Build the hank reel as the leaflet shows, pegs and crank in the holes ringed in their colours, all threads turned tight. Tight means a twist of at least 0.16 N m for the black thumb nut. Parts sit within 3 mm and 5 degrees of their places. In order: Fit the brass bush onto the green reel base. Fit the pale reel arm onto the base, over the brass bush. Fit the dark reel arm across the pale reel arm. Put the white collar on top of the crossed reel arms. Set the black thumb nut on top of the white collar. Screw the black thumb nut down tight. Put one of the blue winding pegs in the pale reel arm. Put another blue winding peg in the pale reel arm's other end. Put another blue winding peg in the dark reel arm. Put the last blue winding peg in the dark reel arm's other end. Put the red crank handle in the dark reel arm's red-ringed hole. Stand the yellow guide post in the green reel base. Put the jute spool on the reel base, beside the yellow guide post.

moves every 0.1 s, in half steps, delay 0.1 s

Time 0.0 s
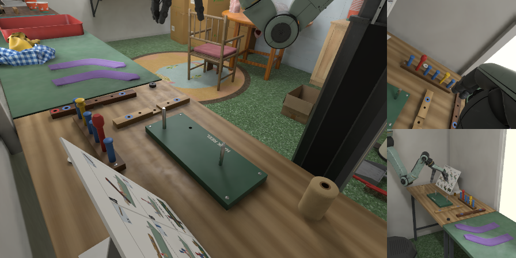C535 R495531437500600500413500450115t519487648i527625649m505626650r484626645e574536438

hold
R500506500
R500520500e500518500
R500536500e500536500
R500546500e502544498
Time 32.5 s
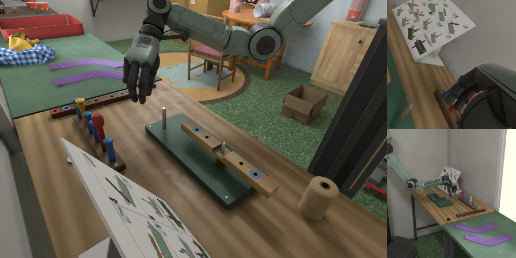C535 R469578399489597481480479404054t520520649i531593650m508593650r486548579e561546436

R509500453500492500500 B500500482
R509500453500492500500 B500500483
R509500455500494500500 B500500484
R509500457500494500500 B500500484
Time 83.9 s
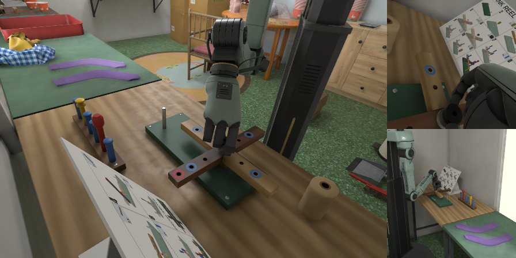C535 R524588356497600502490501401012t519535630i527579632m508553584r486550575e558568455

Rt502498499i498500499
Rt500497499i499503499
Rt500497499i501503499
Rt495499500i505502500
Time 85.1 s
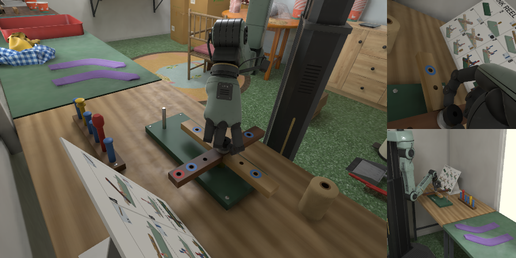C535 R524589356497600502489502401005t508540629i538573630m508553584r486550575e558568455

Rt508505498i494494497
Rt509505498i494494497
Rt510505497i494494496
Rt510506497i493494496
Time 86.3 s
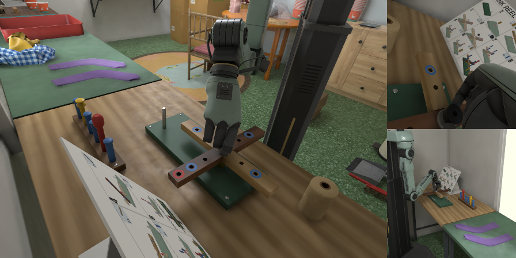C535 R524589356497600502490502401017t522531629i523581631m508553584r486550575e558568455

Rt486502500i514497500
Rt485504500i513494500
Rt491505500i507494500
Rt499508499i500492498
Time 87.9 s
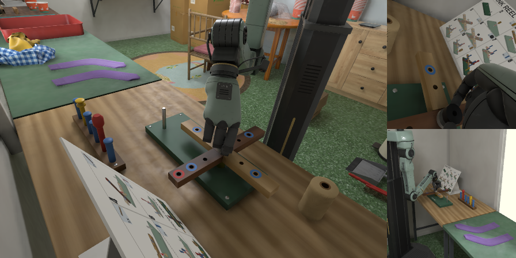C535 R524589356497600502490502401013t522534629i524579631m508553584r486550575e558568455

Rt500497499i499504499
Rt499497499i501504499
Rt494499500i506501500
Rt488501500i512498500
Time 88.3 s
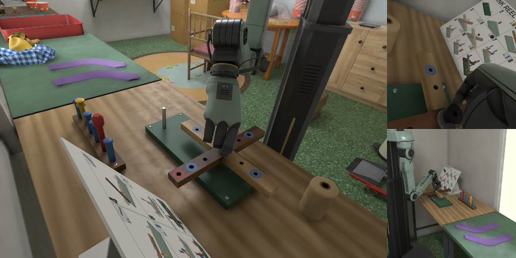C535 R524589356497600502490502401018t522531628i524582630m508553584r486550575e558568455

Rt485503500i514494500
Rt489505500i510494500
Rt496507500i503493499
Rt503509499i497491498
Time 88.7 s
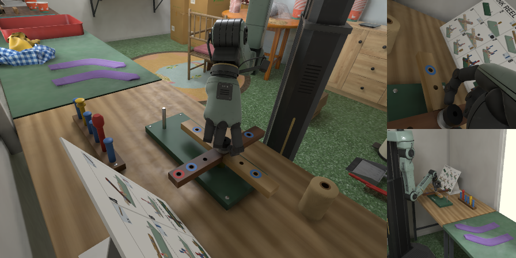C535 R524589356497600502490502401011t506535629i539576631m508553584r486550575e558568455

Rt507511498i494490497
Rt508507498
Ri495493497
Rt508505498i494493497
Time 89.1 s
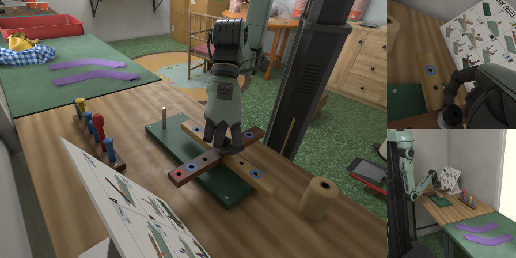C535 R524589356497600502489501401005t508539629i537573631m508553584r486550575e558568455

Rt509505497i493494496
Rt510505497i493494496
Rt511506497i494494496
Rt511506497i494492496
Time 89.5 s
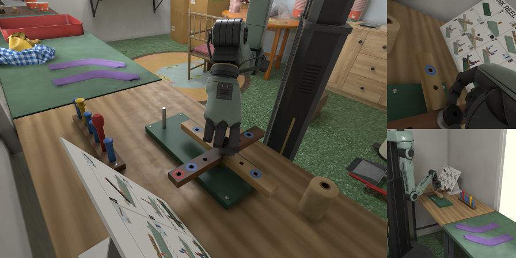C535 R524589356497600502490502401010t513537629i532577631m508553584r486550575e558568455

Rt510506496i495491496
Rt508507496i496491496
Rt503498499i497499499
Rt502497499i499502499
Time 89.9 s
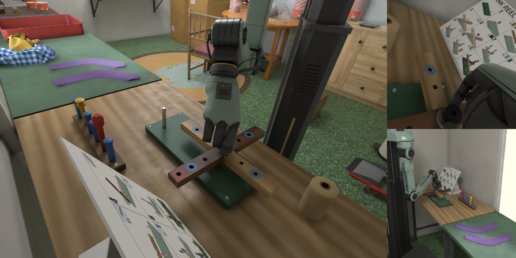C535 R524589356497600502489501401013t522534629i524579631m508553584r486550575e558568455

Rt500497499i500503499
Rt497498500i504502500
Rt490500500i509499500
Rt485503500i514496500
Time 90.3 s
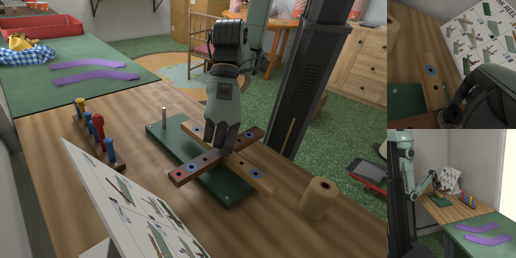C535 R524589356497600502490502401018t521531629i526582631m508553584r486550575e558568455

Rt486505500i513494500
Rt493506500i506494500
Rt501508499i499492498
Rt506510498i494490497
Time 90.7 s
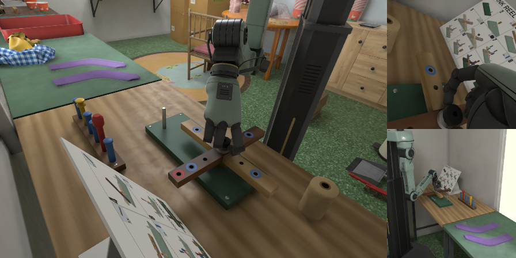C535 R524589356497600502490502401009t506536629i539575631m508553584r486550575e558568455

Rt508508499i494491497
Ri495493497
Rt508505498i495493497
Rt508505497i494494496
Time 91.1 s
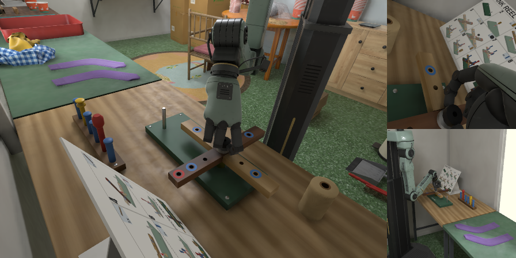C535 R524589356497600502490501401006t509539630i537573631m508553584r486550575e558568455

Rt509505497i493494496
Rt510506497i493494496
Rt510506497i493493496
Rt510506496i494492496
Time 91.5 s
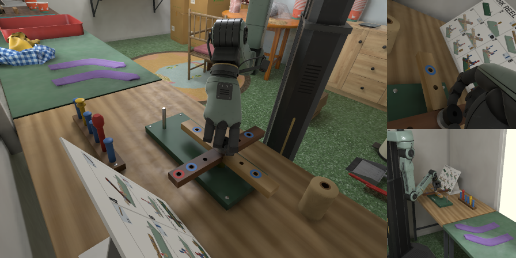C535 R524589356497600502490502401010t515536630i530578631m508553584r486550575e558568455

Rt509507496i496491496
Rt504498499i497499499
Rt502497499i499501499
Rt500497499i500504499
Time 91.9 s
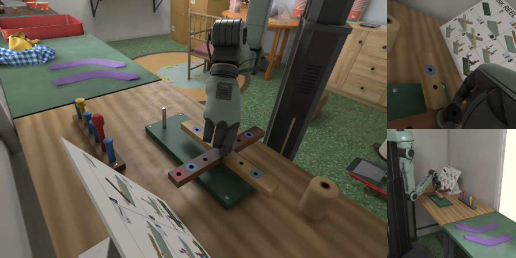C535 R524589356497600502490501401014t522533629i523579631m508553584r486550575e558568456

Rt498498500i502503500
R500500500t492499500i507501500
Rt487501500i513497500
Rt485504500i514494500
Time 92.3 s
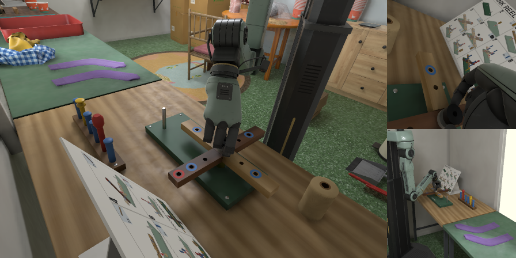C535 R524589356497600502490502401018t517531629i528582631m508553584r486550575e558568455

Rt490505500i509493500
Rt498507500i502492499
Rt505510498i496491497
Rt507511498i493490497
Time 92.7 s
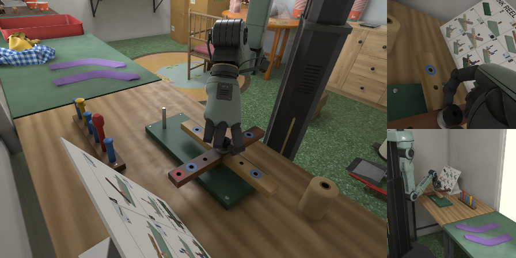C535 R524589356497600502490502401006t507538629i539573630m508553584r486550575e558568455

Rt507507499i494492497
Rt507506498
Rt508505497i494493496
Rt509505497i493494496
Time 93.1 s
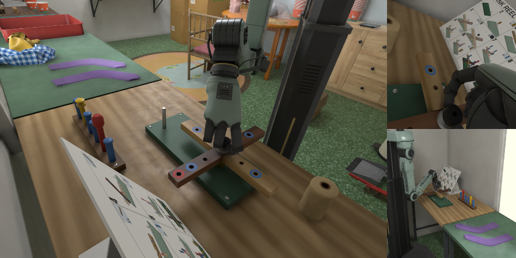C535 R524589356497600502489501401006t509538629i537574631m508553584r486550575e558568455

Rt510505497i492494496
Rt511506497i493493496
Rt511506496i494492495
Rt510507496i495491495
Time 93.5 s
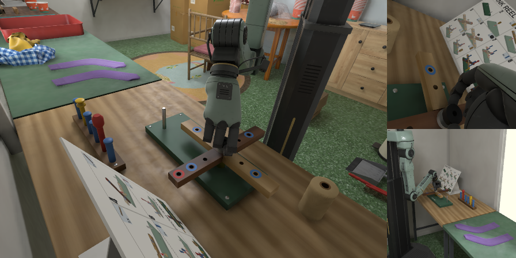C535 R524589356497600502490501401011t516536630i529579632m508553584r486550575e558568455

Ri497490496
Rt502498499i498500499
Rt500497499i500503499
Rt499497499
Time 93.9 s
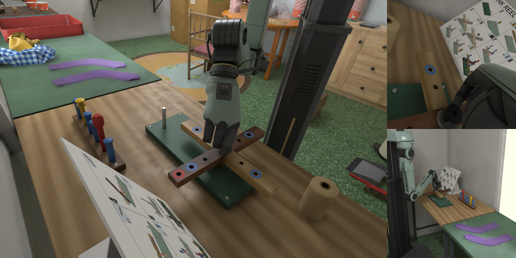C535 R524589356497600502490501401015t523533629i523580631m508553584r486550575e558568456

Rt495498500i505502500
Rt489500500i511499500
Rt485503500i514495500
Rt487505500i512494500
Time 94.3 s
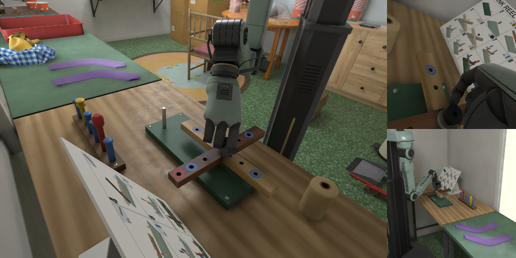C535 R524589356497600502490502401017t515531629i531581631m508553584r486550575e558568455

Rt495507500i505493499
Rt502509499i498491498
Rt507511498i494490497
Rt508507499i494492498
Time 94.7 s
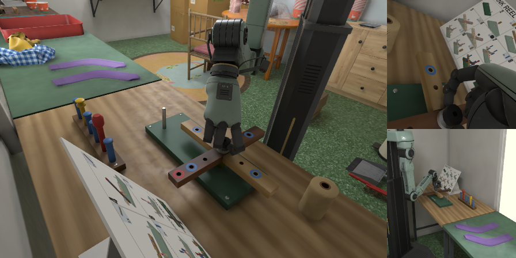C535 R524589356497600502490502401005t507539628i539573630m508553584r486550575e558568455

hold
Rt508505498i495493497
Rt509505497i494494496
Rt510505497i493494496
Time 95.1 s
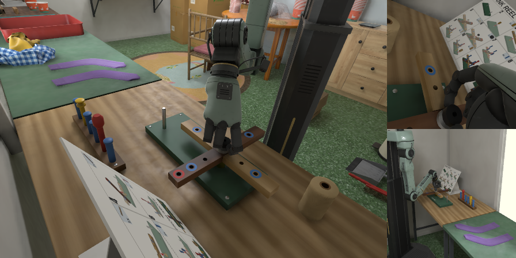C535 R524589356497600502490501401007t510538629i536574631m508553584r486550575e558568455

Rt510506497i492494496
Rt510506496i493493496
Rt510506496i494492496
Rt508507496i496491496
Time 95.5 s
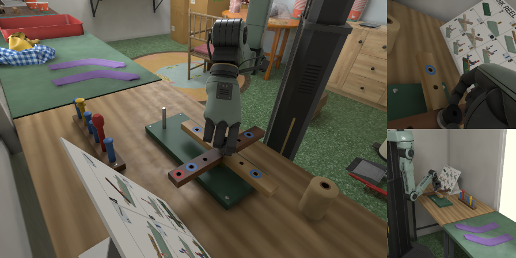C535 R524589356497600502490501401012t518536630i527579631m508553584r486550575e558568455

Rt503498499i497499499
Rt501497499i499502499
Rt501497499i500503499
Rt498498500i503502500
